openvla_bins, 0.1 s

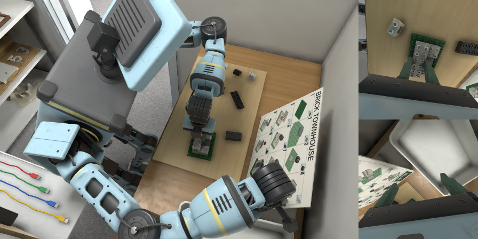R 209 249 745, 3 54 84, -71 61 -36, 110. L 76 69 1042, 4 52 85, 97 19 -16, 31. Base. Camera 986, -4 -53 -85

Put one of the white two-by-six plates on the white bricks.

128 128 128 128 128 128 255 128 128 128 128 128 128 0 128 128 128
